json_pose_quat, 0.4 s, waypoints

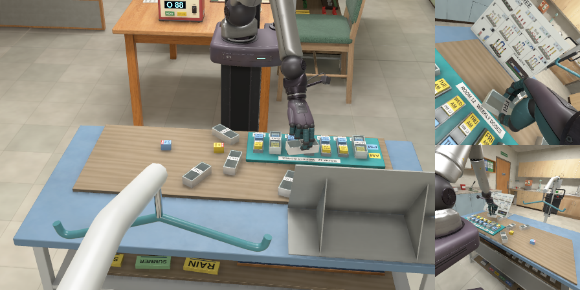R 542 243 105, 0 -1 -100, 96 29 -1, 33, tips 15 23 124, 23 71 125, 6 70 125, -10 43 56, -22 41 51. Base. Camera 1992 136 1037, -83 -9 -55, -11 99 0
{"arm": {"position": [0.542, 0.243, 0.105], "rotation": [0.002, 0.595, 0.804, -0.006], "gripper": 0.033, "thumb": [0.015, 0.023, 0.124], "index": [0.023, 0.071, 0.125], "middle": [0.006, 0.070, 0.125], "ring": [-0.010, 0.043, 0.056], "little": [-0.022, 0.041, 0.051]}, "base": [0.000, 0.000, 0.000]}

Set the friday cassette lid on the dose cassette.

{"arm": {"position": [0.502, 0.232, 0.107], "rotation": [0.001, 0.345, 0.939, -0.002], "gripper": 0.018, "thumb": [0.018, 0.056, 0.112], "index": [0.021, 0.054, 0.120], "middle": [0.005, 0.053, 0.118], "ring": [-0.010, 0.042, 0.056], "little": [-0.021, 0.041, 0.051]}, "base": [0.000, 0.001, 0.000]}
